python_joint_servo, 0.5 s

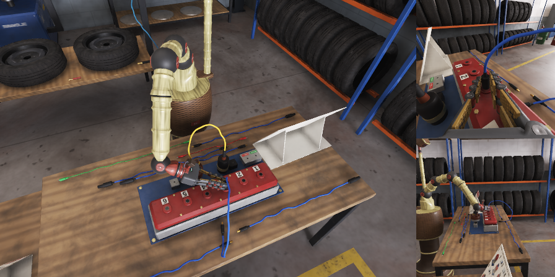R joints 30 48 18 77 80 73 39, 754 -120 151, 52 79 -33, 84 -55 0, 20. Torso joints 218. Base. Camera 1207 -428 1059, -59 30 -75, 44 90 1
arm.servo_j([0.530, 0.834, 0.310, 1.349, 1.403, 1.277, 0.677])
arm.gripper.move(0.020)
torso.move(0.218)
base.move(0.000, 0.000, 0.000)

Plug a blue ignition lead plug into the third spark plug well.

arm.servo_j([0.529, 0.852, 0.313, 1.335, 1.408, 1.271, 0.669])
arm.gripper.move(0.000)
